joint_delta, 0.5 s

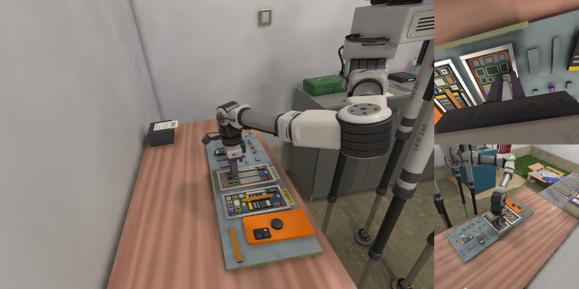R joints -60 90 99 118 95 82 -58, 666 11 33, 0 0 -100, 0 -100 0, 18. Torso joints 687. Base. Camera 750 642 544, -5 -85 -53, -99 12 -11

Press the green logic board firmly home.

R481507494481489501539482 B500500500
